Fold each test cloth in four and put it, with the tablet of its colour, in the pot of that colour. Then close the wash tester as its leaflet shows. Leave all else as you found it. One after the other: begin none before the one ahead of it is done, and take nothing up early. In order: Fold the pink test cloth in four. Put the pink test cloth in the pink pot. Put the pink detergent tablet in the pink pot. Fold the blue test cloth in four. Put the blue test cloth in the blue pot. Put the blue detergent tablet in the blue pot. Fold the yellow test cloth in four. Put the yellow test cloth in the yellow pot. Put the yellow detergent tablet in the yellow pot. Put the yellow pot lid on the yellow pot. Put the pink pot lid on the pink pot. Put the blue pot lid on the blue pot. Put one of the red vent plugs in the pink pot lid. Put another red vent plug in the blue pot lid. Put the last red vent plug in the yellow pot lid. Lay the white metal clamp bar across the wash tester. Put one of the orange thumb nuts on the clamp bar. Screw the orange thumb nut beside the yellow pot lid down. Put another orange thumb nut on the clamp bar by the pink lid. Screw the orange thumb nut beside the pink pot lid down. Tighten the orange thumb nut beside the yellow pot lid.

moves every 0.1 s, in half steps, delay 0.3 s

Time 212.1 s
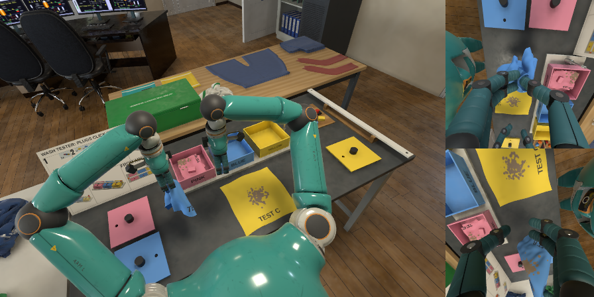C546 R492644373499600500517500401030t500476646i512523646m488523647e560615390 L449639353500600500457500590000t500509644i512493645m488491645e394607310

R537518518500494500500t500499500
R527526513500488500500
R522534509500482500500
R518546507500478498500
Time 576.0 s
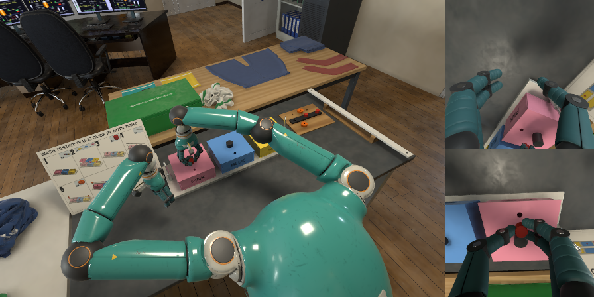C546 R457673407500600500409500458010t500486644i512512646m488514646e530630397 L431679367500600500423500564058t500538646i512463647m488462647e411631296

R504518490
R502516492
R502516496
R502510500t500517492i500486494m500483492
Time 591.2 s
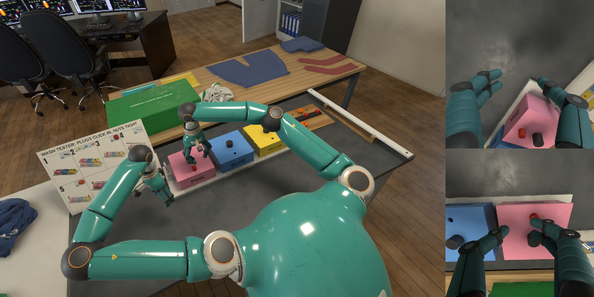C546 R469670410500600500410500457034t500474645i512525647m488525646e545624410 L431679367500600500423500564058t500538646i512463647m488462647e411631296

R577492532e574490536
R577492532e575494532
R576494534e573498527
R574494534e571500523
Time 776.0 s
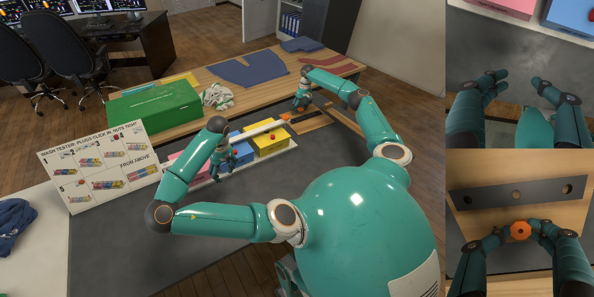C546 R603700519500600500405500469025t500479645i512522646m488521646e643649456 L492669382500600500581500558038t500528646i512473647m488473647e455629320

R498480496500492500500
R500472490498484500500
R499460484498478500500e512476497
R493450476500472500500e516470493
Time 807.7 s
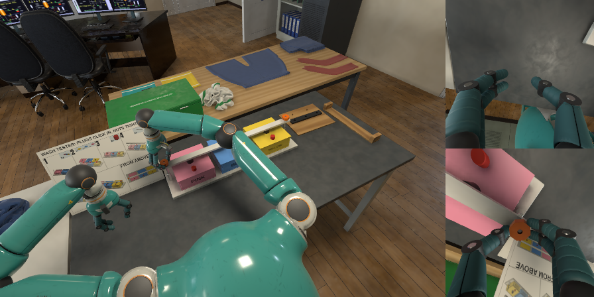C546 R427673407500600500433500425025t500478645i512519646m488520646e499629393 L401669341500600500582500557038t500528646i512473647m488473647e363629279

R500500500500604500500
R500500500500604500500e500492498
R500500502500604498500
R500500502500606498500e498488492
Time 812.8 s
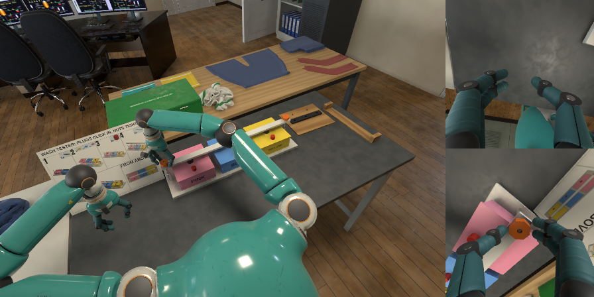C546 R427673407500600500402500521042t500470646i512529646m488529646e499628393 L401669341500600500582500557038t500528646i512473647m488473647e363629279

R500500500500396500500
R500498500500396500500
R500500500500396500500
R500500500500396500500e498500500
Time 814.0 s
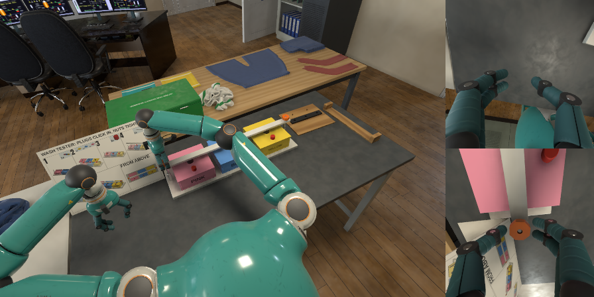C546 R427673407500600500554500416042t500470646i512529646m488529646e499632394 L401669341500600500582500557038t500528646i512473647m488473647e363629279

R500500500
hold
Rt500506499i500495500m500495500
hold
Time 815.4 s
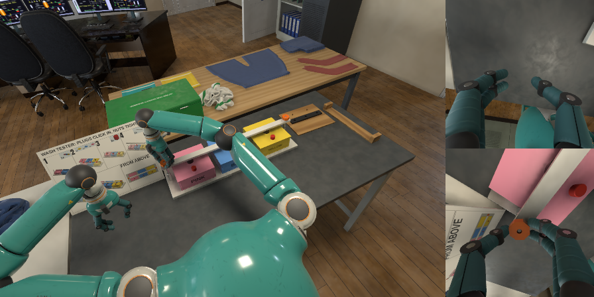C546 R427673407500600500587499451027t500477645i512520646m488521646e498633394 L401669341500600500582500557038t500528646i512473647m488473647e363629279

R500498498502592500500
R500498498502602500500
R500498500500604500500
R500500500500604500500e502492498
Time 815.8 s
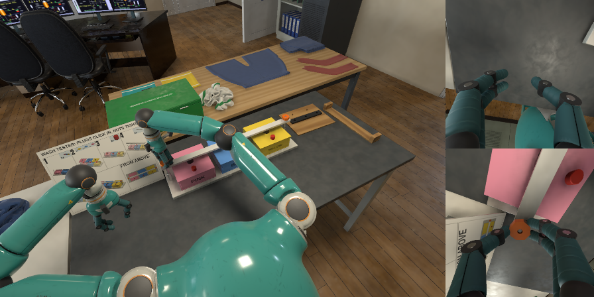C546 R427673407500600500561500421025t500478645i512520646m488520646e499632394 L401669341500600500582500557038t500528646i512473647m488473647e363629279

R500500500500606500500
R500498500500606500500
R500498500500604500500e502492498
R500498500500604500500
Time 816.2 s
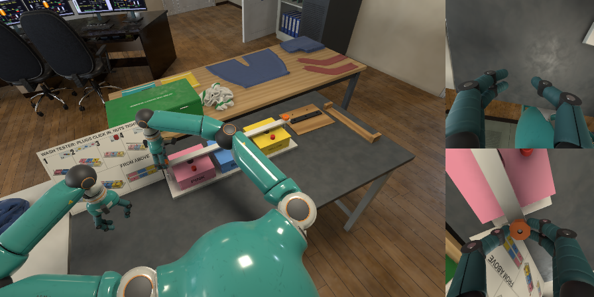C546 R427673407500600500487500401025t500478645i512520646m488520646e499631394 L401669341500600500582500557038t500528646i512473647m488473647e363629279

R500498500500604500500
R500500500500604500500e500492498
R500500500500604498500
R500498500500604498500
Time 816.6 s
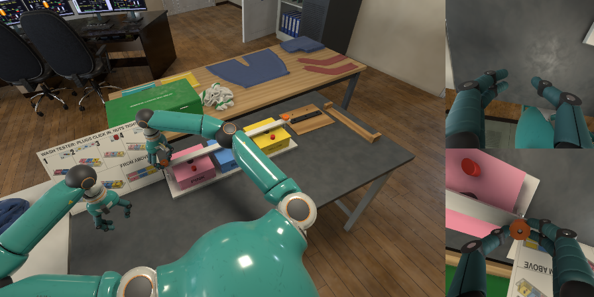C546 R427673407500600500421500438025t500478645i512520646m488520646e499630394 L401669341500600500582500557038t500528646i512473647m488473647e363629279

R500498500500604500500e500486496
R500498500500606500500
R500498500500604500500
R500498502500604498500
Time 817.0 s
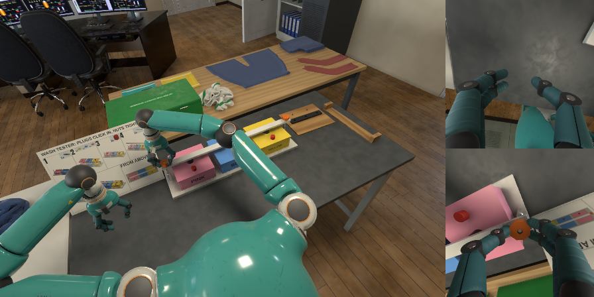C546 R427673407500600500401500512025t500478645i512520646m488520646e500628393 L401669341500600500582500557038t500528646i512473647m488473647e363629279

R500498502500604498500e498488492
R500498500502606500500
R502498502502606500500
R502498502500604500500
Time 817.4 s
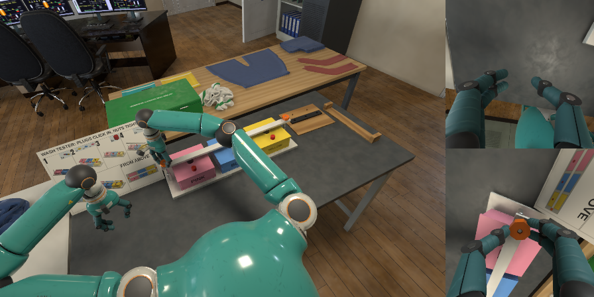C546 R427673407500600500438500579025t500478645i512520646m488520646e499626392 L401669341500600500582500557038t500528646i512473647m488473647e363629279

R500498502500604500500e498490494
R502498500500604500500
R502498500500604500500e500486494
R502498502500604500500
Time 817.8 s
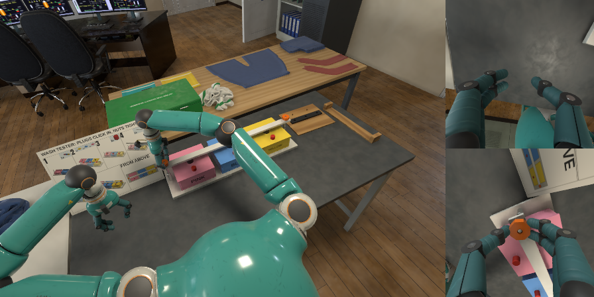C546 R427673407500600500512500599025t500478645i512520646m488520646e500624391 L401669341500600500582500557038t500528646i512473647m488473647e363629279

R502498500500604500500
R502498500500606500500e498488494
R502498500500586500500
R502498500500544500500
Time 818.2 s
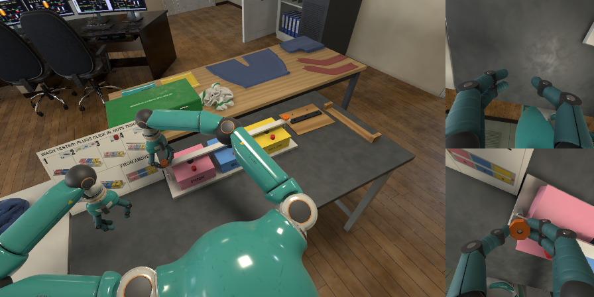C546 R427673407500600500579500562025t500478645i512520646m488520646e500622390 L401669341500600500582500557038t500528646i512473647m488473647e363629279

hold
hold
Rt500517494i500488496m500488496
Rt500507498i500495499m500495499
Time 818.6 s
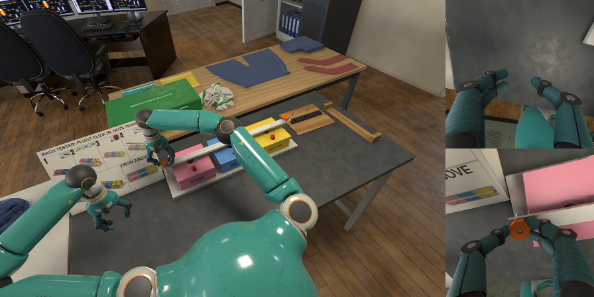C546 R427673407500600500596500527025t500478645i512520646m488520646e500621389 L401669341500600500582500557038t500528646i512473647m488473647e363629279

Rt500499500i500501500m500501500
Rt500498500i500502500m500502500
R500500500t500498500i500503500m500503500
Rt500497500i500504500m500504500
Rt500495500i500507500m500506500
Rt500496500
Rt500498500
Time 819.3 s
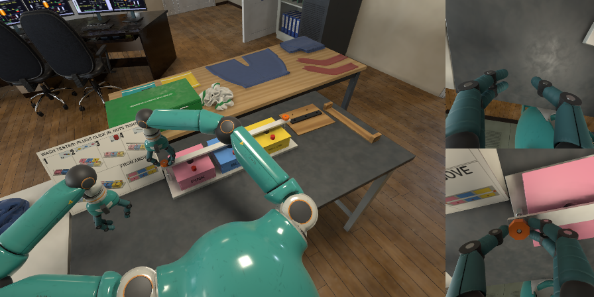C546 R427673407500600500596500527033t500474646i512523646m488523646e500621389 L401669341500600500582500557038t500528646i512473647m488473647e363629279

hold
R500500500500496500500
R500500500500460500500m500501501
R500500500500420500500e498504502
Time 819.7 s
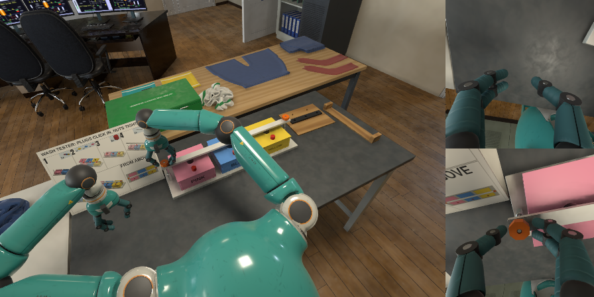C546 R427673407500600500596500527041t500470646i512528646m488528646e500621389 L401669341500600500582500557038t500528646i512473647m488473647e363629279

R500500500500400500500
R500500500500396500500
R500500500500396500500
R500500500500396500500e498508504
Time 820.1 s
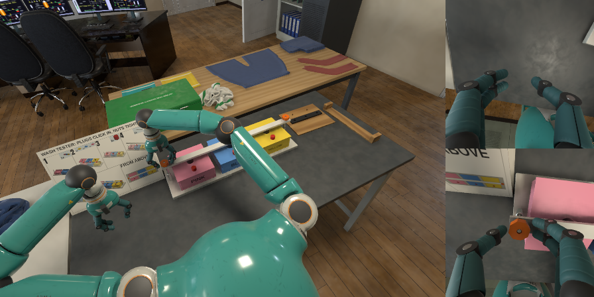C546 R427673407500600500572500570042t500470646i512529646m488529647e500622390 L401669341500600500582500557038t500528646i512473647m488473647e363629279

R500500500500398500500
R500500498500396500500
R500502500500396500500e500508504
R500500500500396500500
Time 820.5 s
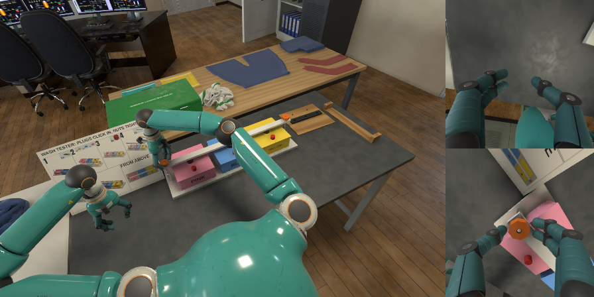C546 R427673407500600500502500600042t500470646i512529646m488529647e500624391 L401669341500600500582500557038t500528646i512473647m488473647e363629279

R500500500500396500500
R500502500500396500500e498510504
R500500500500396500500
R500500500500396500500e498506502
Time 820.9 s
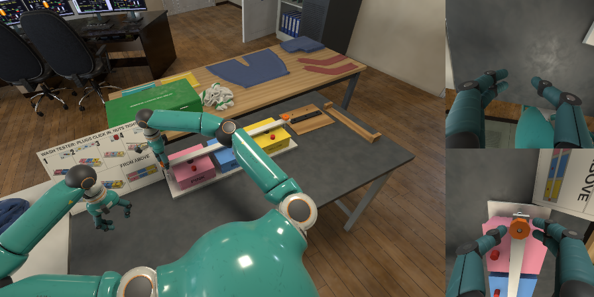C546 R427673407500600500431500572042t500470646i512529646m488529647e500627392 L401669341500600500582500557038t500528646i512473647m488473647e363629279

R500500500500396500500
R500500500500396500500
R500500500500396500500e498506502
R500500500500396500500
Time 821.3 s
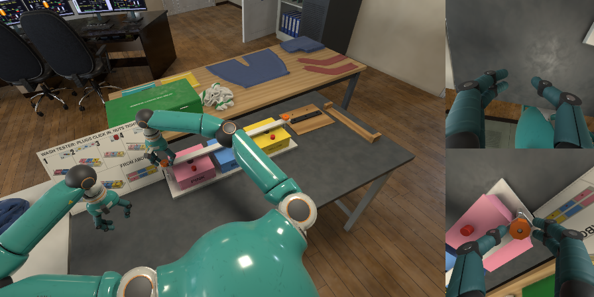C546 R427673407500600500400500502042t500470646i512529646m488529647e500628393 L401669341500600500582500557038t500528646i512473647m488473647e363629279

R500500500500396500500
R500500500500396500500e498502500
R500500500500396500500
R500500500500396500500
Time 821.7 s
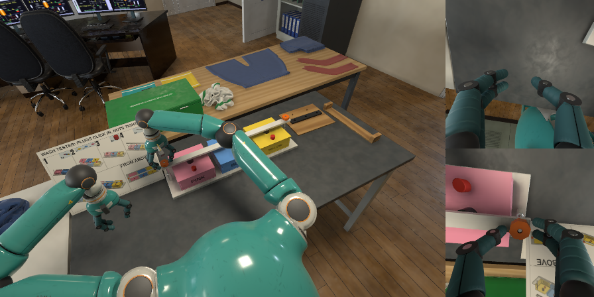C546 R427673407500600500428500431042t500470646i512529646m488529647e499630394 L401669341500600500582500557038t500528646i512473647m488473647e363629279

R500502500500396500500
R500500500500396500500e500500500
R500500500500396500500
R500498500500396500500
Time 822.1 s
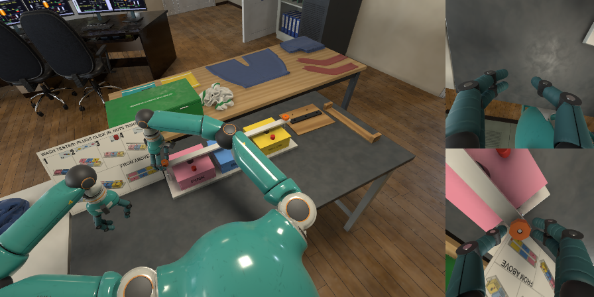C546 R427673407500600500498500400042t500470646i512529646m488529647e499632394 L401669341500600500582500557038t500528646i512473647m488473647e363629279

R500500500500396500500
R500500500500400500500
R500502500500434500500e500500500
hold
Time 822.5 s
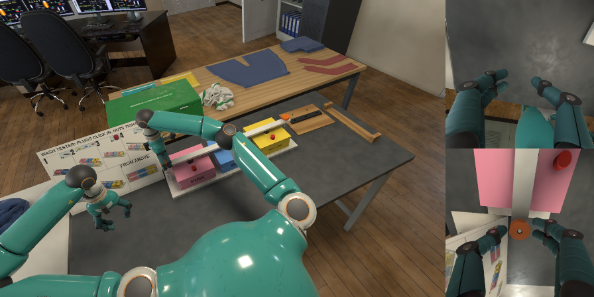C546 R427673407500600500569500428042t500470646i512529646m488529647e499633394 L401669341500600500582500557038t500528646i512473647m488473647e363629279

R500498500500496500500
Rt500504500i500497501m500496500
Rt500505500i500496501m500494500
Rt500505500i500495500m500494500
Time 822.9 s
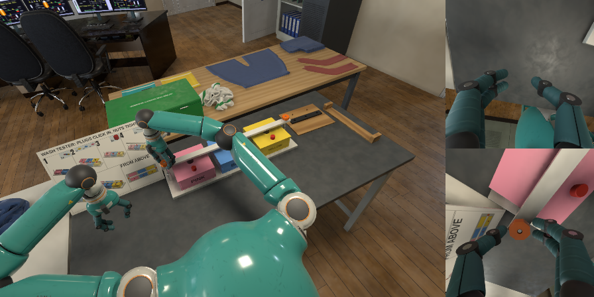C546 R427673407500600500587500451042t500470646i512529646m488529647e499633394 L401669341500600500582500557038t500528646i512473647m488473647e363629279

Rt500505500i500494500m500494500
Rt500505500i500494500m500494500
Rt500501500i500494500m500494500
Ri500497500m500499500
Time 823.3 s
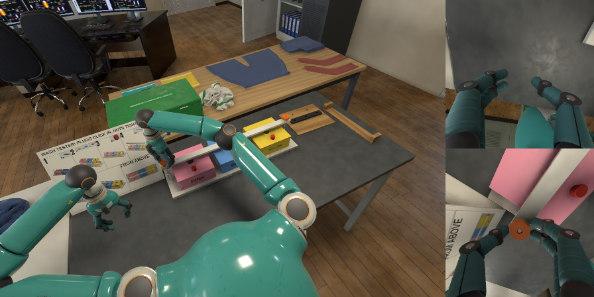C546 R427673407500600500587500451031t500475646i512524647m488523647e499633394 L401669341500600500582500557038t500528646i512473647m488473647e363629279

Rt500509497i500494498m500493497
Rt500518494i500489496m500488495
Rt500524490i500484493m500482493
R500500500500506500500i500484494m500483494
R500500500500540500500t500522491m500483494
R500500498500580500500
R500500498500600500500t500520492i500486495m500484494e502490498
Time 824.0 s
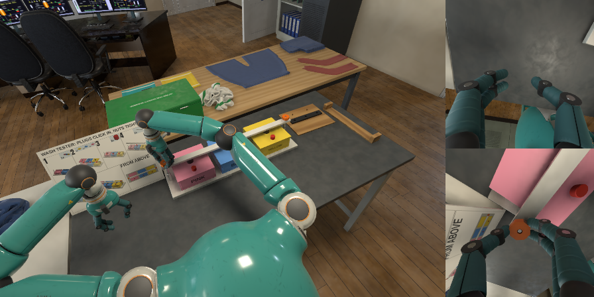C546 R427673407500600500587500451025t500478645i512520646m488520647e499633394 L401669341500600500582500557038t500528646i512473647m488473647e363629279

R500500500500602500500t500515495i500489497m500488496
R500500500500604500500
R500500500500604500500
R500500500500604500500i500489496
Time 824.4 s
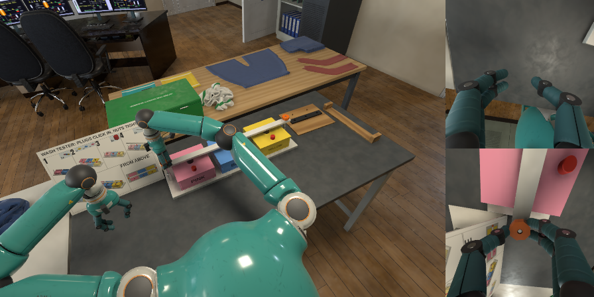C546 R427673407500600500545500411025t500478645i512520646m488520646e499631394 L401669341500600500582500557038t500528646i512473647m488473647e363630279

R500500500500604500500e500488498
R500500500500606500500
R500500500500606500500
R500500500500604500500
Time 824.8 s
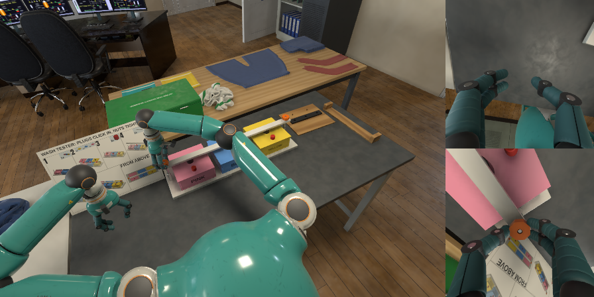C546 R427673407500600500469500405026t500477645i512520647m488520647e499631394 L401669341500600500582500557038t500528646i512473647m488473647e363629279

R500500500500604498500e498490494
R500500500500604498500
R500500500500606500500
R500500502500606500500
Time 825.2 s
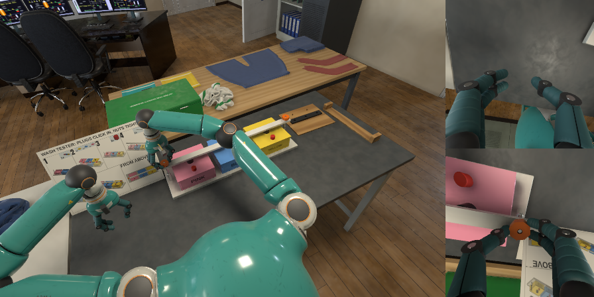C546 R427673407500600500411500455026t500477645i512520646m488520647e499629393 L401669341500600500582500557038t500528646i512473647m488473647e363629279

R500500502500604500500e502488496
R500500500500604500500t500517494i500488496m500487496
R500500500500604500500t500516494i500489496m500488496
R500500502500604498500t500518494i500487496m500486496
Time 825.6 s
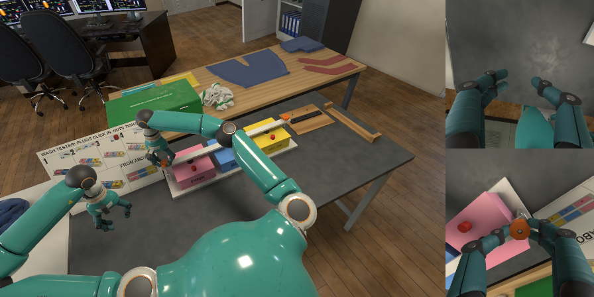C546 R427673407500600500405500531026t500477645i512520646m488520646e499628392 L401669341500600500582500557038t500528646i512473647m488473647e363629279

R500500500500606500500t500520492i500485495m500486495e500486494
R496500498500606500500t500523491i500483494m500486495
R498500500500606500500
R502500500500606500500m500484494
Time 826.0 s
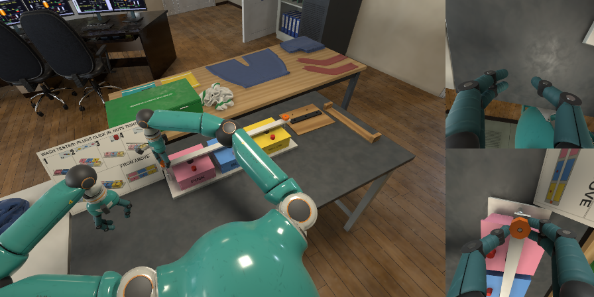C546 R428673407501600500454500589026t500477646i512521647m488517646e500626392 L401669341500600500582500557038t500528646i512473647m488473647e363629279

R506500502500608498500i500486495m500480493e500488494
R510500500500608496500
R510498498500608498500
R510500498498608498500e504488496
